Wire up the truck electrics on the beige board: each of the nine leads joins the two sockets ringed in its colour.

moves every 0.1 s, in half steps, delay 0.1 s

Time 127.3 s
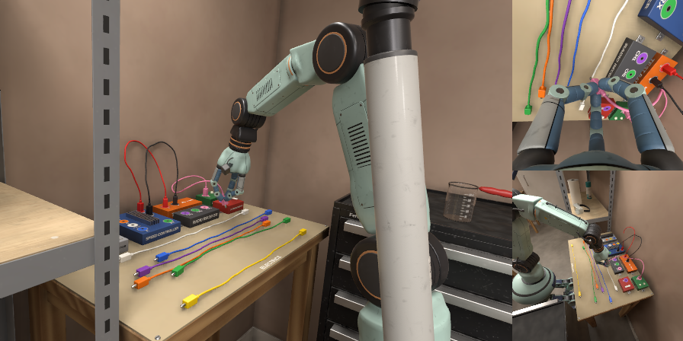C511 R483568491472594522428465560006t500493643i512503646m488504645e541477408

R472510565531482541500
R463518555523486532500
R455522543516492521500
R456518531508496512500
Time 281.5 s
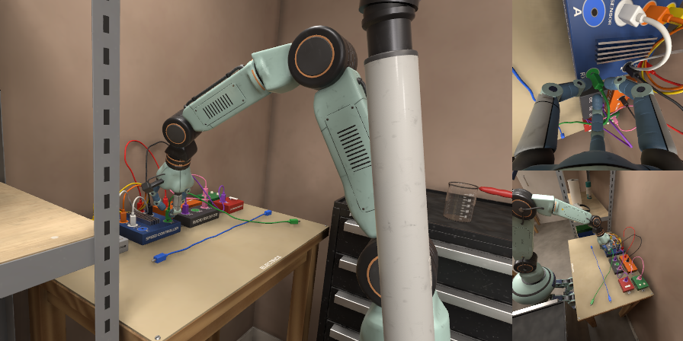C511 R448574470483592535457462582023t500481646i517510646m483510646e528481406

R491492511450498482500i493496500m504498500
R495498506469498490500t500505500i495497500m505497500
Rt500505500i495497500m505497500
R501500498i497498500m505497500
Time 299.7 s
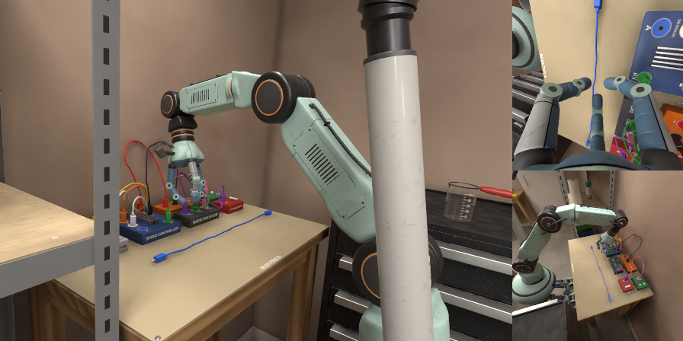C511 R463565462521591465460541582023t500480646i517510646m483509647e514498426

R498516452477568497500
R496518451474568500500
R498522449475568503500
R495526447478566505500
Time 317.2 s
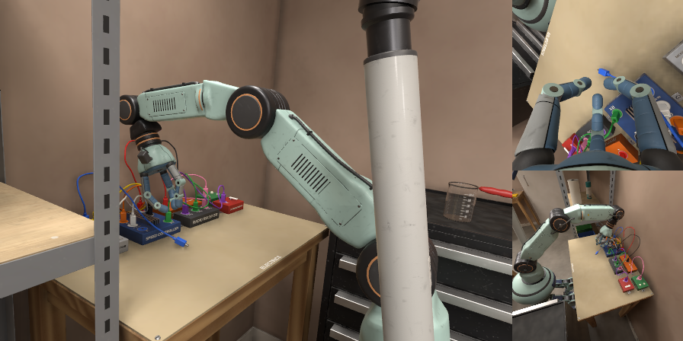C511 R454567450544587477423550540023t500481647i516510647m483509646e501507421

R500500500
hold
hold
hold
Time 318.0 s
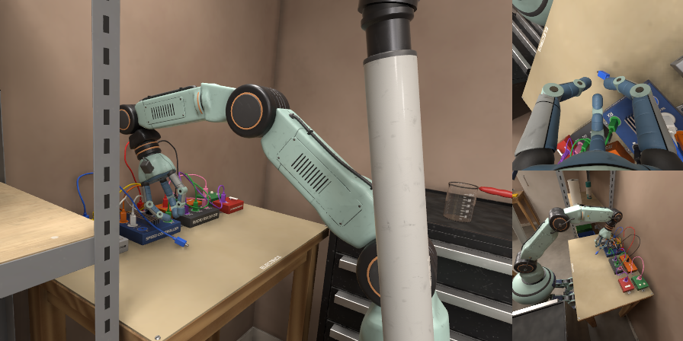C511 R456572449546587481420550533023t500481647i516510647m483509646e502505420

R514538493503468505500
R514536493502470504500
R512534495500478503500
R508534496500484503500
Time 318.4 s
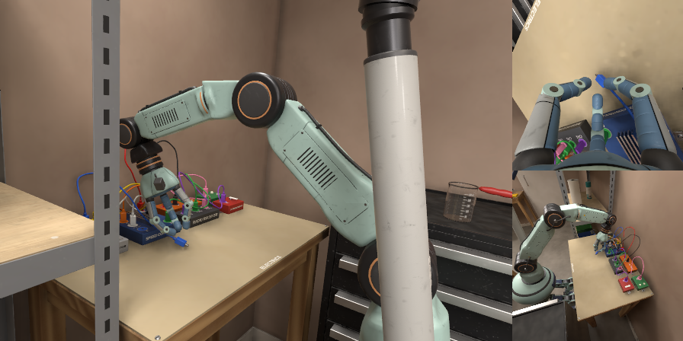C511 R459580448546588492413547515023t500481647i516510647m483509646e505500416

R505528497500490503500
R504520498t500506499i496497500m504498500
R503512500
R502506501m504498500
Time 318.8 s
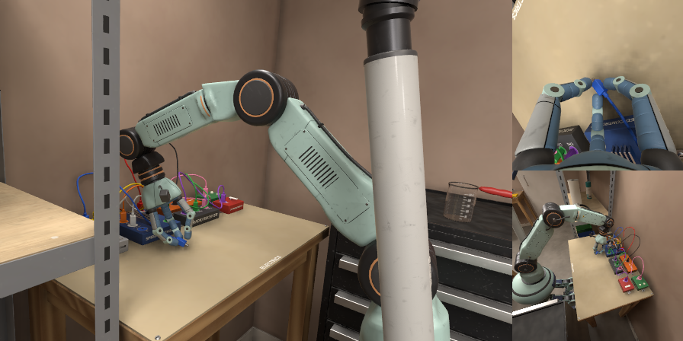C511 R460585448545589495412546510019t500483647i515509647m485509647e505499415

Rt500502499i497498498m503498498
R500502500t500505498i492496496m508496496
Rt500509495i486493492m513493492
Rt500511494i482491489m517491490
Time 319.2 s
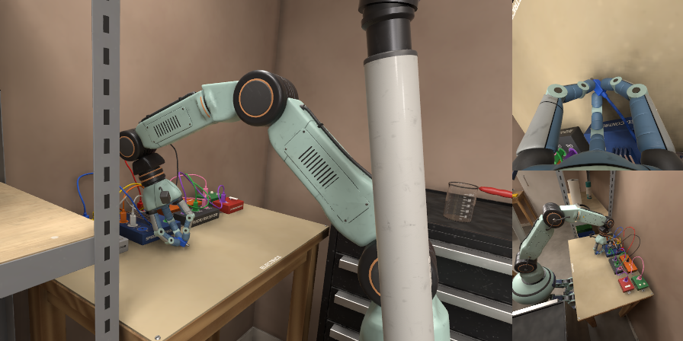C511 R460586448545589495412546510011t500488645i513506646m487506646e505499415

Rm517492490
hold
Rm517494490
hold
Ri483494490
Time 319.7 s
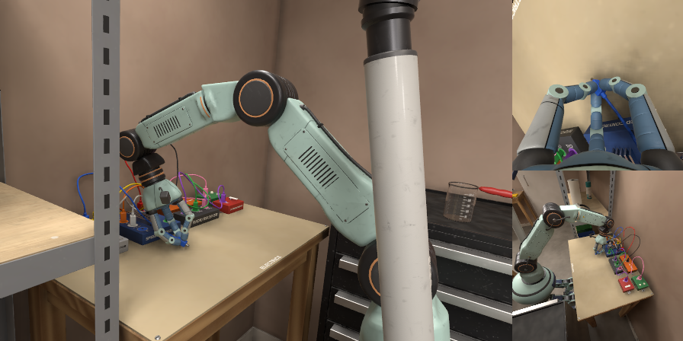C511 R460586448545589495412546510008t500491643i512504645m487504645e505499415

hold
hold
R500496500m518495490
R500488500
R498474499
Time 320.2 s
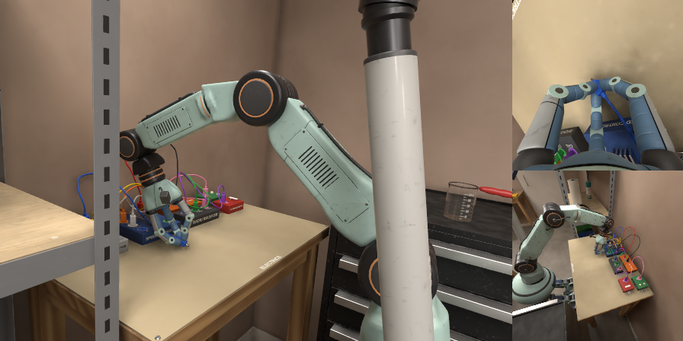C511 R460586448545589495412546510008t500491643i512504645m488505645e505499415

R497460497502504504500i482494489
R497456497502512517500
R497460497504518529500t500506497
R492462494508524538500i482495490
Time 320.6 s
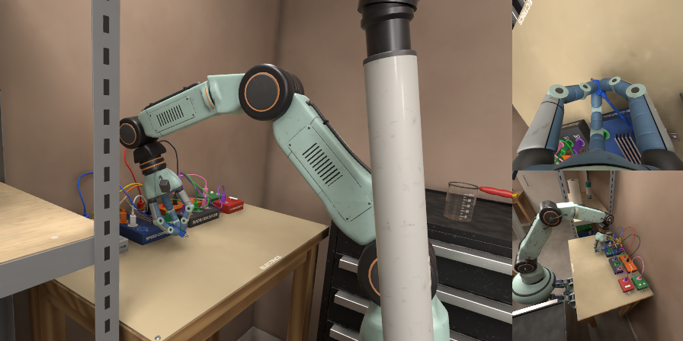C511 R459578447540592494410540514007t500491643i512504645m488505645e509495414

R488464490512530546500
R485470487513530547500
R481478485517530545500
R476486483520530545500
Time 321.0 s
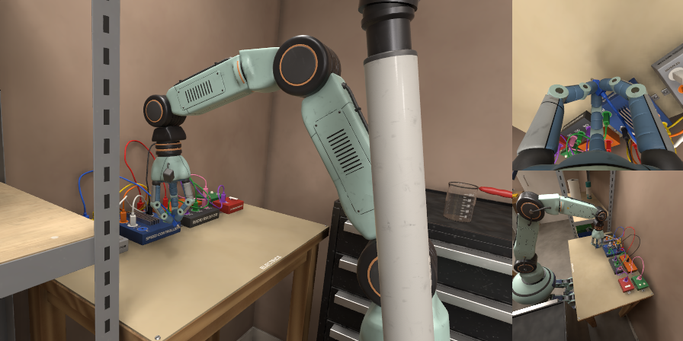C511 R456571446508600497407509535008t500491643i512505645m488505645e524483407

R473492483523530545500
R472496487526530544500i481495490
R469500493528530541500m519495490
R469506503529530537500i481495489
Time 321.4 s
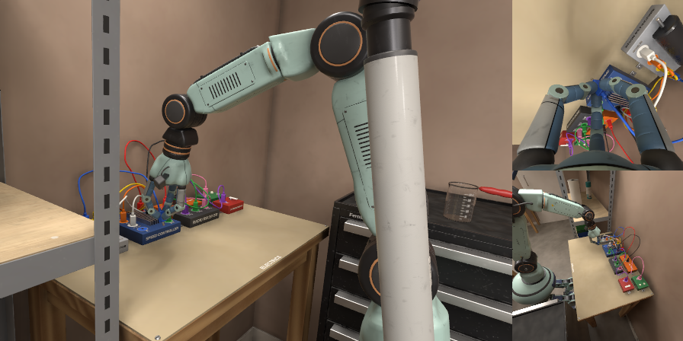C511 R449569443477596517420471553007t500491643i512505645m488505645e537476399

R470512512527526533500
R471516520524520527500
R470518527519516521500
R473516527511510512500i481495489m519495489
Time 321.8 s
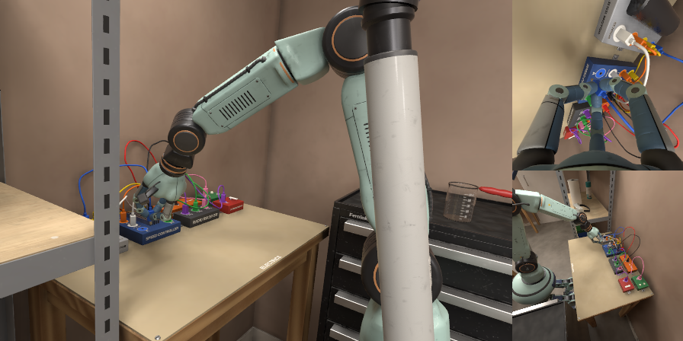C511 R443571446460582541442443558007t500491643i512505645m488505645e539475398

R478510524
R486506517
R492502509t500505497
R496500505
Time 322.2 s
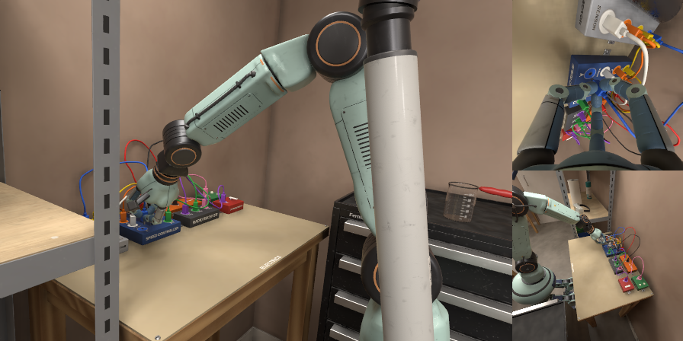C511 R437573451458578547448437558007t500491643i512505645m488505645e533477399

Ri480495488
Rt500505498m520496489
hold
hold
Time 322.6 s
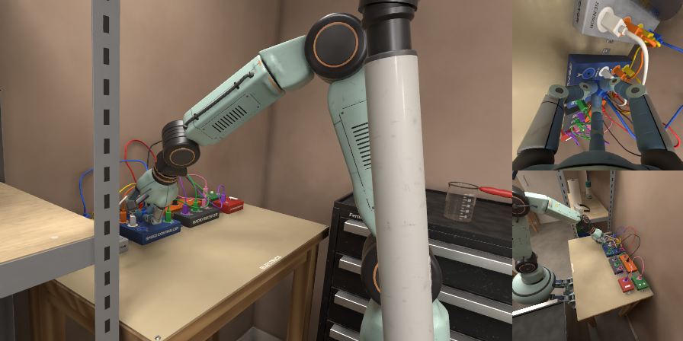C511 R437573452458578547448437558007t500491643i512505645m488505645e533477400

R499506502497500497500
R496512502491500495500
R496514502
R499512502
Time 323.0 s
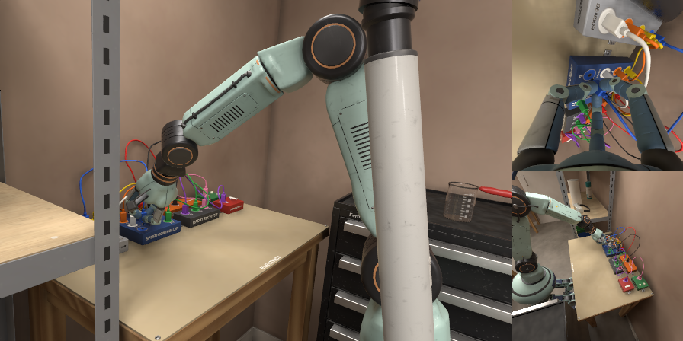C511 R437575452460580544447440559007t500491644i512505645m488505645e532478400

R502510501t500504498
R500510500
R500510500i480496489
R500510500
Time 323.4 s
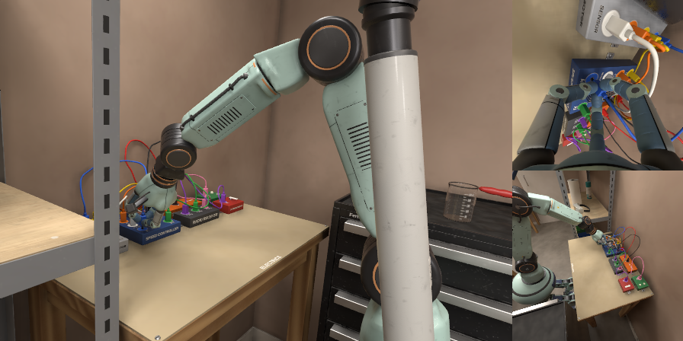C511 R437577452460580544446441560007t500492644i512505645m488506645e531479401

R499512502
R499512502
R499510502
Rt500502499
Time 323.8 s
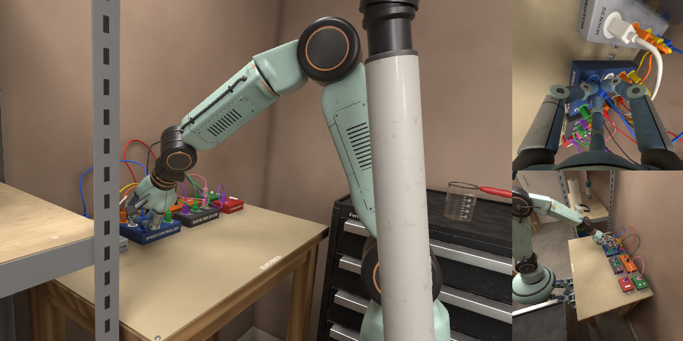C511 R437578452459580544447440560007t500493643i512507645m488507645e530479401

hold
hold
R500504500t500501500i489497495m510497495
R500500500500500500500t500500501i499500500m501500500
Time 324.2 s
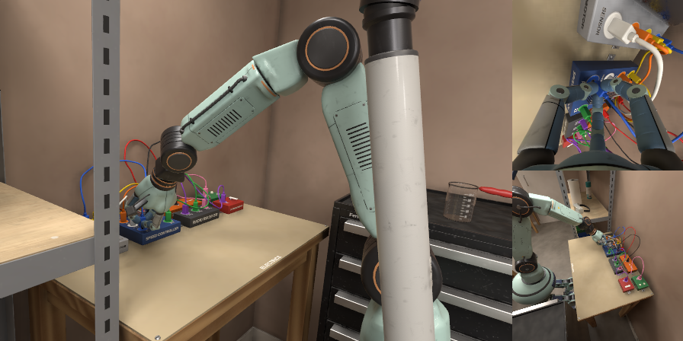C511 R437578452459580544447440560008t500493643i512507645m488507645e530479401

R500500500t500498500i502501500m498501500
Rt500496500i503502500m497502500
Rt500496500
R500500500t500497500i502501500
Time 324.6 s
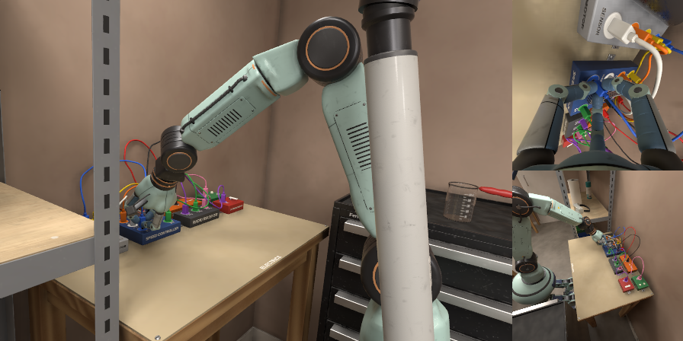C511 R437578452459580544447440560013t500490643i514508646m485508645e530479401

Rt500496500i501501500
R500498500498500499500t500494502i502501501m499501501
R499488504488500490500t500494503
R498480509477500481500t500495503m499501501
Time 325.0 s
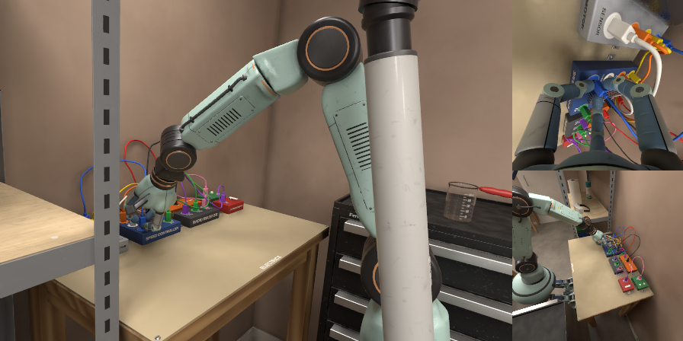C511 R437577452461582543446442561020t500484644i516509646m484509646e530479401

R495478509467500471500t500497501i501501500
R490482510458498463500t500502500i497498500m503498500
R486486507457496465500t500505500i496498500m504498500
R488492508462498471500t500504500m504498500
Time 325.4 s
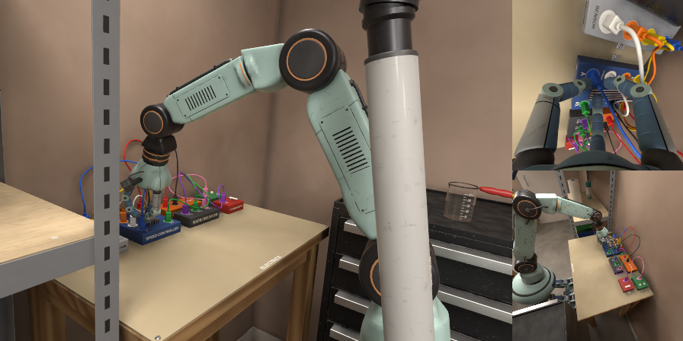C511 R436573453481596518436474572021t500482646i516509647m484509647e524483405

R495496506477500481500t500504500i496498500m504498500
R499500502491500492500t500504500i496497500m504497500
Rt500504500i496498500m504497500
Rt500505498i492496496m508495496
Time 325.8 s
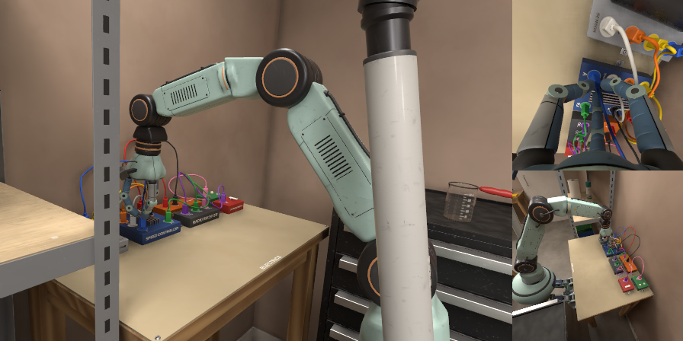C511 R435572453492600504433492574010t500488646i511506647m489507647e515490412

Rt500501500i498499500m502499500
Rt500505498i493496496m507496496
Rt500504498i494497497m506497497
R504502498t500504498
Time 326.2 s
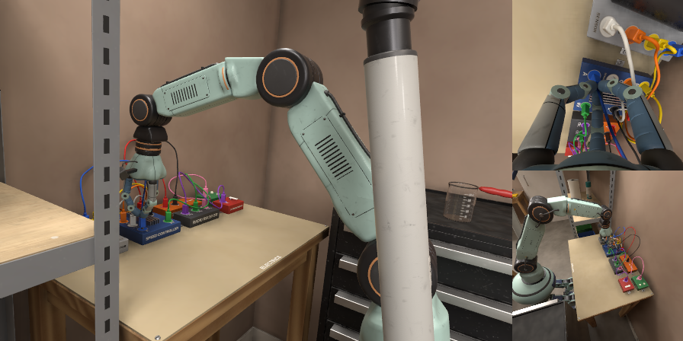C511 R435572453492600504433492574003t500491646i508504646m492504646e515490412

R504504498
R503506497
R501510498
R501516498
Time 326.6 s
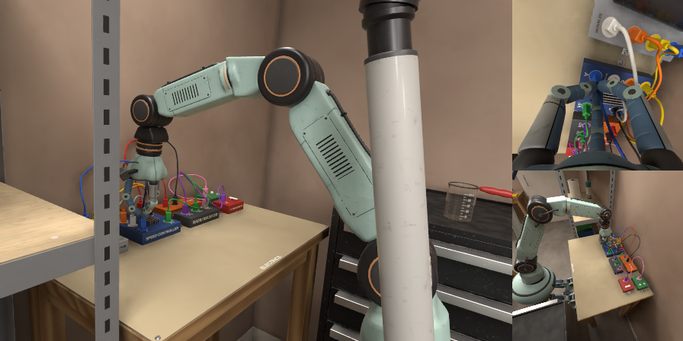C511 R436573453492600504433492574002t500491645i508504645m492504645e516489411

R498522499
R497526500
R497526500
R497530500t500504498i493497497m506497497
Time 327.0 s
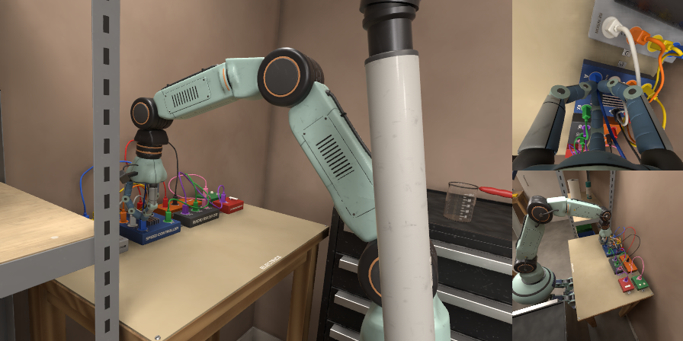C511 R436574453491600504433491574002t500491645i508504645m492504645e515490411

R499524502t500505498i492496497m507497497
R500514500t500507497i491496496m508497497
R500506500i490496496m509496496
R500498500t500508496i490495495m510495495
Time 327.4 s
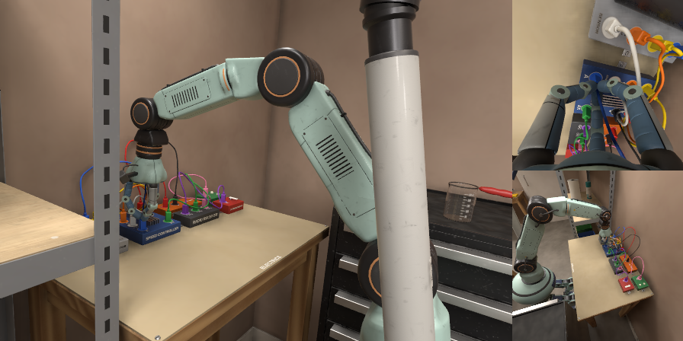C511 R436574453492600504433491574002t500491645i508504645m492503644e515490411

R500496500t500505497i493497496m507497496
R500494500t500497499i501501499m499501499
Rt500491501i507505501m493505501
Rt500490502i509506502m491506502
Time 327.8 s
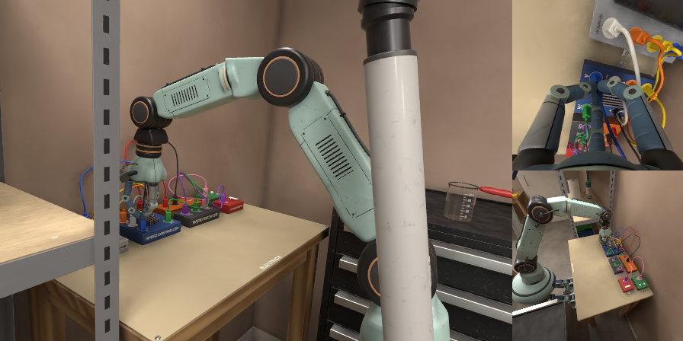C511 R436573453492600504433492574004t500490645i508504645m492504645e515490411

Ri508505502
hold
Rt500499500
hold
hold
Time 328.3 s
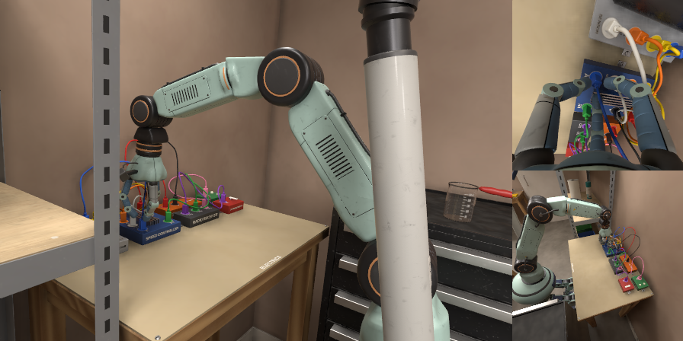C511 R436573453492600504433492574023t500481647i517510647m483509647e516489411

R500494500
R502488501
R507474498
R514460496502498501500
R523444501505486504500
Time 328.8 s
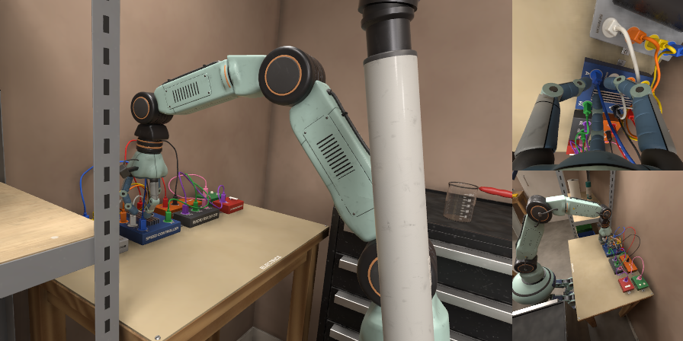C511 R436570453492600504433492574023t500481647i517510647m483509647e517489411

R534436509508472506500
R539436522511458512500
R543440533513446516500
R542448540512440520500
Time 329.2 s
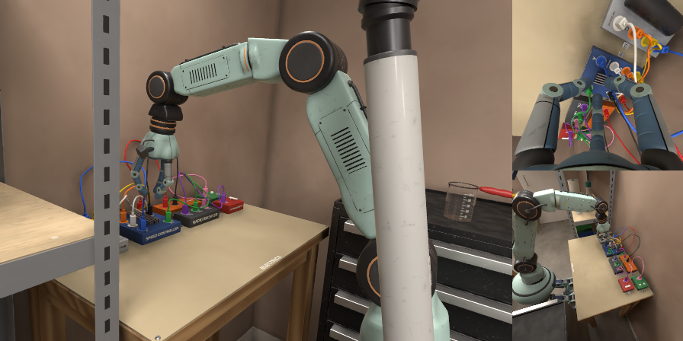C511 R443557455485599507421484559023t500481647i517510647m483509647e527482407

R540456546511438522500
R540462549509438523500
R541464551507438523500
R540466556504440524500
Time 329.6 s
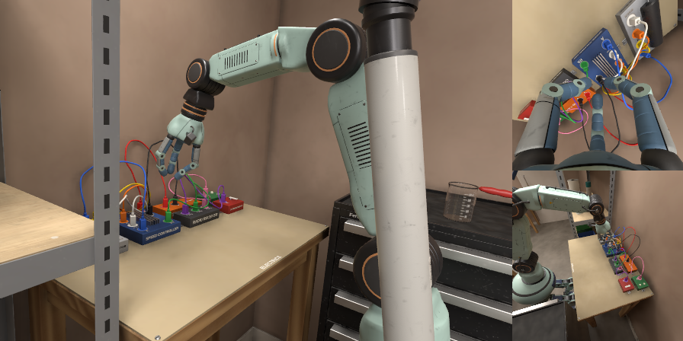C511 R451547464466594504407466517023t500481647i517510647m483509647e537477405

R538466557501440524500
R539466560497442523500
R540464561495446522500
R538468557496462515500
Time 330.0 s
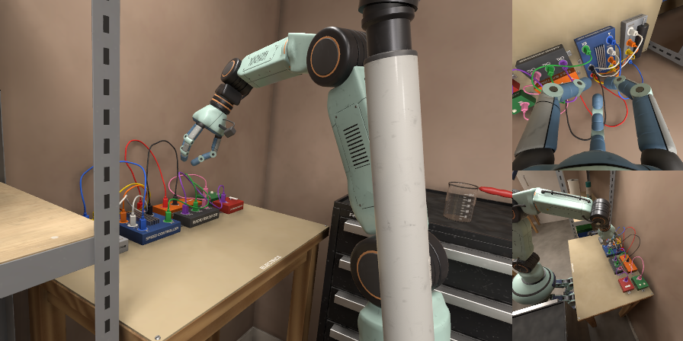C511 R460538476452586485417449477023t500481647i517510647m483510647e538479413

R533472548499478507500
R526476537500490503500
R518484525
R508494512
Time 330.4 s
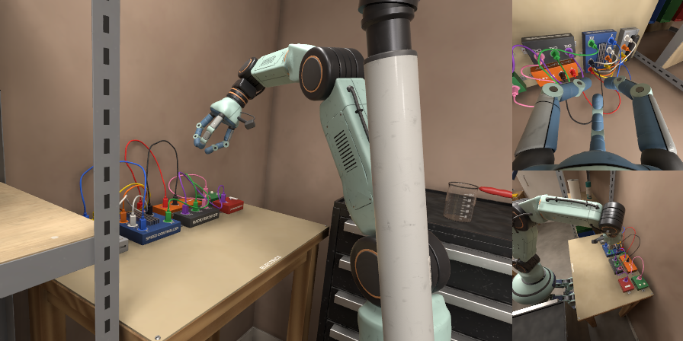C511 R467532486449582474427443462023t500481647i517510647m483510647e536485424

R502498504
hold
hold
hold
